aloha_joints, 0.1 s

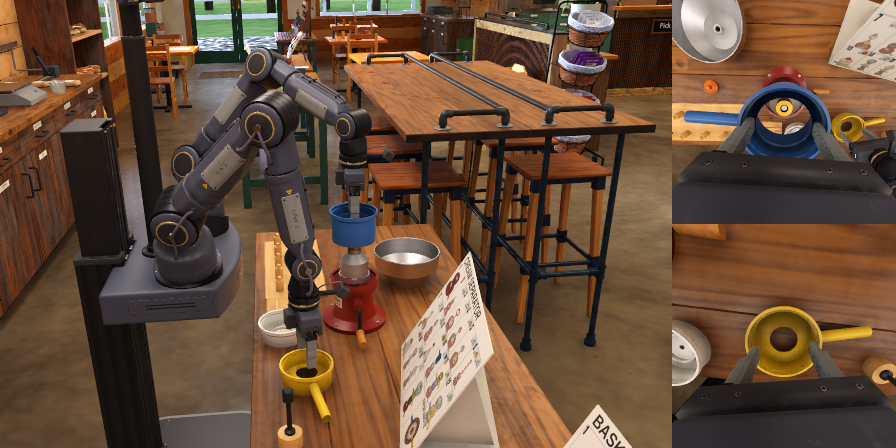R joints 11 39 -20 126 -37 10 -1, 325 -319 816, 0 0 -100, 21 -98 0, 71. L joints -31 46 8 78 -23 70 44, 468 -54 1045, 0 0 -100, -7 -100 0, 83. Torso joints 562. Base. Camera 272 -1530 1602, 9 93 -37, 99 -11 -2
[-0.538, 0.804, 0.139, 1.370, -0.399, 1.221, 0.764, 0.76, 0.185, 0.680, -0.341, 2.198, -0.647, 0.171, -0.015, 0.65, 0.562, 0.000, 0.000, 0.000]

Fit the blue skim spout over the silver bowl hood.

[-0.539, 0.804, 0.138, 1.373, -0.400, 1.218, 0.766, 0.78, 0.184, 0.680, -0.342, 2.198, -0.647, 0.171, -0.014, 0.65, 0.562, 0.000, 0.000, 0.000]
